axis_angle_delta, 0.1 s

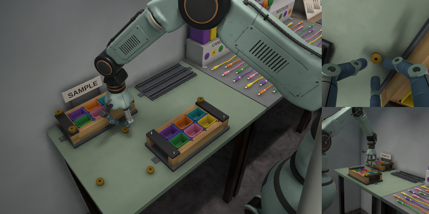R 517 231 838, 0 -1 -100, 100 -7 0, 32, tips 0 -25 146, 21 12 147, -21 12 147. Base. Camera -93 534 1496, 59 -46 -67, -65 -76 -5

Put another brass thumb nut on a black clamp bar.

position: 0.1 0.0 -0.6; rotation: 0.71 -0.01 -0.71 0.7; gripper: 3.3; thumb: 0.0 0.0 0.1; index: 0.0 0.1 0.1; middle: 0.0 0.0 0.0
